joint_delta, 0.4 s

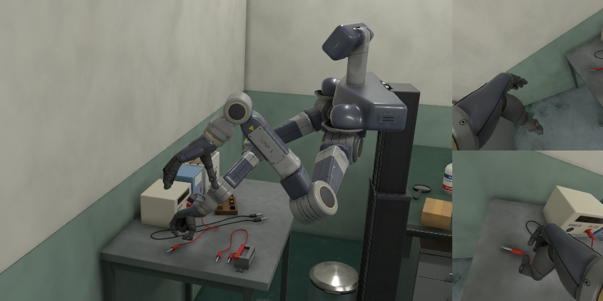R joints -18 63 -83 46 23 -70 121, 587 134 30, 20 28 -94, 81 -58 0, 13, tips 17 27 106, 18 67 108, 6 44 74, -10 40 66, -21 40 59. L joints 69 80 -37 82 67 -102 -2, 482 469 383, 0 0 -100, -100 0 0, 96, tips 15 12 123, 21 -106 124, 4 -106 125, -13 -107 122, -28 -104 102. Torso joints 627. Base. Camera 269 1621 874, 10 -94 -32, -99 -12 2

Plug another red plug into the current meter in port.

R449501511408506554483499t499500501i500500500m500500500r500500500l500500499 B500500500
